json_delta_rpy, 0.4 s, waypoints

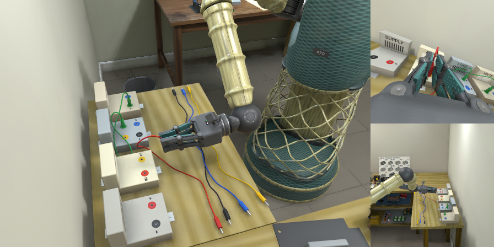R 944 -180 125, 78 -61 -14, -61 -79 8, 11. Base. Camera 1343 184 688, -59 -44 -68, -60 80 0

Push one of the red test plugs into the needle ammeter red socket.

{"arm": {"position": {"x": 63.2, "y": -14.0, "z": -6.9}, "rotation": {"roll": -0.7, "pitch": -9.4, "yaw": 0.1}, "grip": 0.00}, "base": {"forward": -0.4, "left": 0.0, "turn_left": 0.0}}
